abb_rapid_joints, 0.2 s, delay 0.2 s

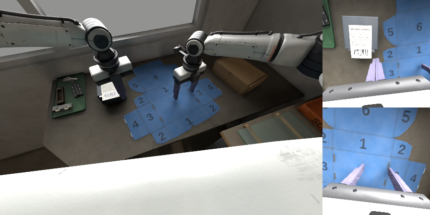R joints 84 33 -100 87 86 -77 32, 505 -167 777, 0 0 -100, 39 -92 0, 90. L joints 104 26 -116 94 101 -70 85, 477 121 837, 1 0 -100, 37 -93 0, 0. Torso joints 312. Base. Head -7 59. Camera 137 -8 1265, 52 -6 -85, -12 -99 0
T_ROB_R: MoveAbsJ [84.0,33.1,-99.6,86.8,85.6,-76.7,31.7], vmax, fine, tool0;
T_ROB_R: g_MoveTo 90.0;
T_ROB_L: MoveAbsJ [103.8,26.4,-116.2,94.2,101.3,-69.7,84.9], vmax, fine, tool0;
T_ROB_L: g_MoveTo 0.0;
Set_torso [311.7];
Set_base [0.0,0.0,0.0];
Set_head [-6.6,58.7];

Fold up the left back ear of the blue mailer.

T_ROB_R: MoveAbsJ [82.6,32.5,-100.1,85.4,84.8,-75.7,31.3], vmax, fine, tool0;
T_ROB_L: MoveAbsJ [97.9,23.0,-117.9,91.0,97.7,-64.4,86.9], vmax, fine, tool0;
T_ROB_L: g_MoveTo 5.0;
Set_torso [313.3];
Set_base [0.0,-0.2,0.0];
